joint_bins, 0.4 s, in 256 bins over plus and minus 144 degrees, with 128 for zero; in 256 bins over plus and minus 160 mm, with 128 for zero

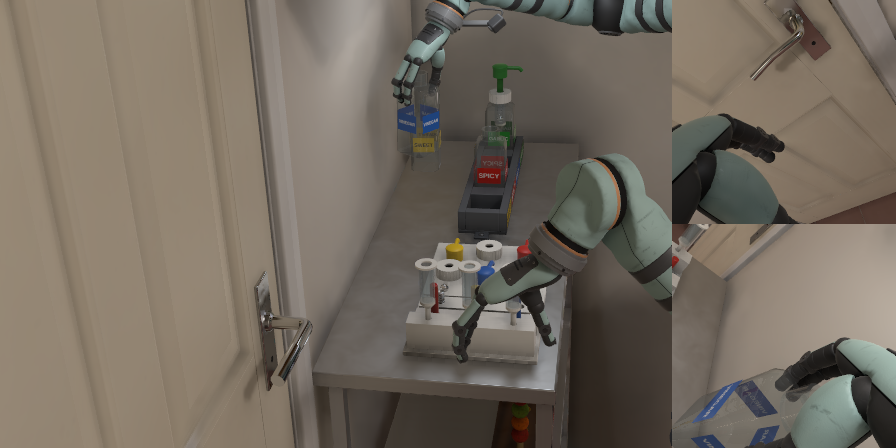R joints 37 68 -15 95 105 -82 0, 526 -366 259, 15 -8 -99, 74 67 6, 49, tips 13 8 105, 17 70 106, 3 70 105. L joints 27 27 2 115 66 -127 65, 490 292 191, 0 1 -100, -100 -9 0, 81, tips 13 10 103, 18 -89 104, 3 -89 105. Torso joints 339. Base. Camera 649 1265 828, 2 -90 -44, -100 2 -7

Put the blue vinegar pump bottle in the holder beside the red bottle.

109 138 141 136 125 137 137 109 128 128 128 128 128 128 128 128 128 128 128 128 128 128 128 128 255 128 128 128 128 128 128 128 128 128 127 128 128 128
